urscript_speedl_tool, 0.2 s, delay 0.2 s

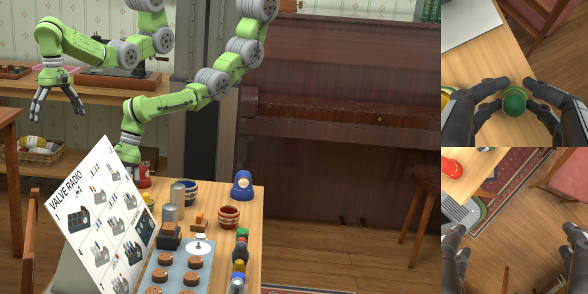R -476 533 1654, 8 99 -9, -77 1 -64, 126, tips 18 -74 147, 18 74 147, -18 74 147, -18 -74 147. L -267 715 1504, -20 93 -30, -84 -1 55, 16, tips 18 18 145, 18 -14 144, -18 -24 147, -18 24 147. Base. Camera 759, 2 35 94, 100 -6 0

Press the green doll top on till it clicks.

speedl(in_tool([0.000, 0.000, 0.000, 0.00, 0.00, 0.00]), a=5) # right
rq_move(0) # right
set_thumb([0.000, 0.000, 0.000]) # right
set_index([0.000, 0.000, 0.000]) # right
set_middle([0.000, 0.000, 0.000]) # right
set_ring([0.000, 0.000, 0.000]) # right
speedl(in_tool([0.036, -0.044, -0.130, 0.06, 0.02, -0.07]), a=5) # left
rq_move(197) # left
set_thumb([0.000, 0.000, 0.000]) # left
set_index([0.000, 0.000, 0.000]) # left
set_middle([0.000, 0.005, 0.002]) # left
set_ring([0.000, 0.000, 0.000]) # left
set_base([0.000, 0.000, 0.00])
